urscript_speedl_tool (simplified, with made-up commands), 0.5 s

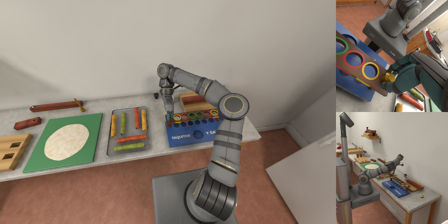R 10 518 406, 1 100 0, 4 0 -100, 21, tips 12 21 104, 18 54 106, 3 55 105. Base. Head -10 50. Camera 630, 0 77 64, 100 0 0

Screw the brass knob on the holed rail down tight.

speedl(in_tool([-0.001, 0.003, 0.002, 0.01, -0.01, 1.93]), a=5)
rq_move(236)
set_thumb([0.002, 0.006, -0.004])
set_index([0.000, -0.004, -0.004])
set_middle([0.000, 0.000, 0.000])
set_base([0.000, 0.000, 0.000])
set_head([0.00, 0.00])
